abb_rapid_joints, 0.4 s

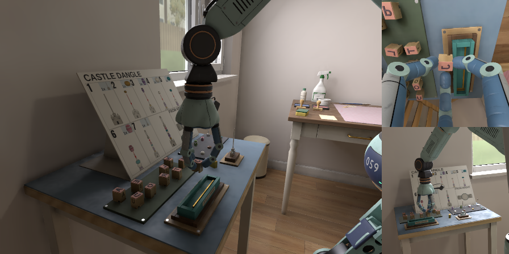R joints -11 42 86 -2 44 -114, 546 110 73, 1 0 -100, -59 81 0, 21, tips 0 -20 146, 17 10 146, -14 8 145. Torso joints 283. Camera 513 582 296, 10 -95 -28, -99 -10 1
MoveAbsJ [-11.0,42.1,86.2,-2.1,44.0,-113.6], vmax, fine, tool0;
g_MoveTo 21.2;
Set_thumb [0.0,-19.6,146.4];
Set_index [17.0,10.5,146.1];
Set_middle [-14.0,8.1,145.0];
Set_torso [283.0];

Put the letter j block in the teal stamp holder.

MoveAbsJ [-12.2,39.7,93.0,-2.2,40.3,-116.2], vmax, fine, tool0;
g_MoveTo 6.1;
Set_thumb [0.0,-17.0,145.5];
Set_index [14.7,6.9,144.5];
Set_middle [-14.0,8.0,145.1];
